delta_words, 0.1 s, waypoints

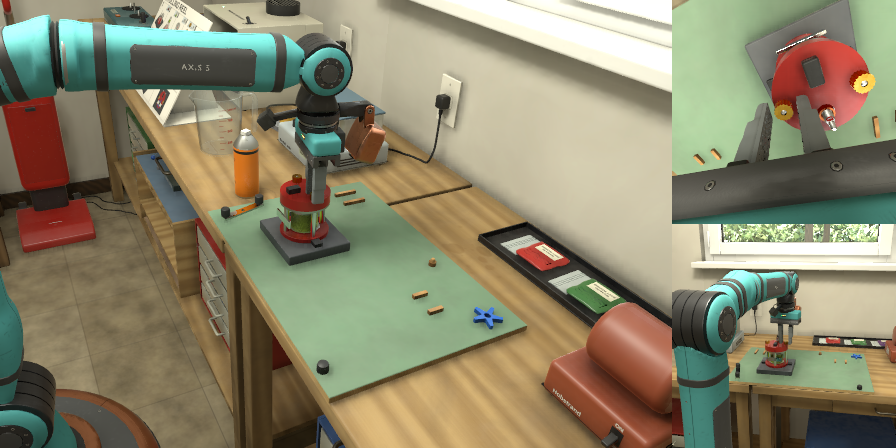R -9 487 907, 0 100 0, -32 0 95, 26. Camera 621, 3 52 85, 100 -6 0

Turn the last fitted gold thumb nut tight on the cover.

R down 1 ccw 38
